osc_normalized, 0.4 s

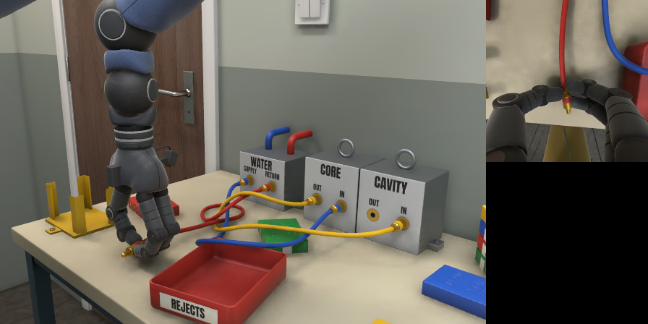R 501 -47 17, 1 0 -100, -13 -99 0, 5, tips 0 -16 157, 15 6 159, -15 16 159. Camera -4 -586 362, 80 54 -26, 56 -83 0

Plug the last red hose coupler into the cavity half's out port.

[-0.133, -0.331, 0.352, 0.000, 0.002, -0.379, 1.00, 0.000, 0.011, -0.002, 0.000, -0.007, -0.001, 0.000, -0.007, -0.005]
